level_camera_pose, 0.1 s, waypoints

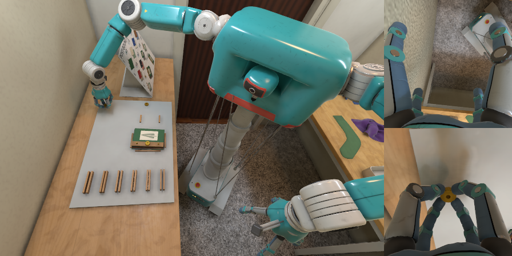R -361 743 666, -1 100 0, 75 1 -66, 17, tips 0 -15 122, 16 0 122, 0 15 122, -15 0 123. L 268 495 75, 0 100 0, -87 0 49, 126, tips 0 73 123, 73 0 123, 0 -73 123, -73 0 123. Base. Camera 793, 11 79 60, 99 -13 0
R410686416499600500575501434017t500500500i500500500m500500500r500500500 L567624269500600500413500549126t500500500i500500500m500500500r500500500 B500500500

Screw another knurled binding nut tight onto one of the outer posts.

R417681409499600501593501463002t500511495i485500492m500486492r516500492
